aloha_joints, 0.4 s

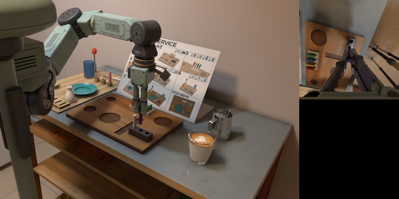R joints -32 112 68 128 59 93 -26, 485 -211 130, 0 1 -100, -97 -26 0, 9. Torso joints 577. Base. Camera -167 -689 546, 74 51 -43, 59 -81 6
[-0.553, 1.952, 1.190, 2.227, 1.038, 1.625, -0.450, 0.08, 0.577, 0.000, 0.000, 0.000]

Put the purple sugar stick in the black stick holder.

[-0.552, 1.938, 1.217, 2.245, 1.065, 1.599, -0.457, 0.06, 0.577, 0.000, 0.000, 0.000]
